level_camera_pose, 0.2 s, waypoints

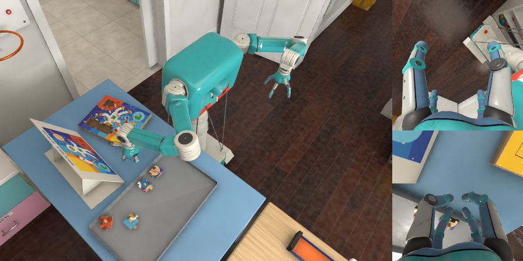R -253 1205 675, 0 100 1, 79 -1 61, 26, tips 0 -20 123, 20 0 123, 0 20 123, -20 0 123. L 488 1066 1039, 0 100 0, -65 0 -76, 126, tips 0 73 123, 73 0 123, 0 -73 123, -73 0 123. Base. Camera 1277, 4 82 58, 100 -5 0
R437801419500600501579499561026t500500500i500500500m500500500r500500500 L622766510500600500435500424126t500500500i500500500m500500500r500500500 B500500500

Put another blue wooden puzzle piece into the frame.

R445801405499600501568500574026t500499500
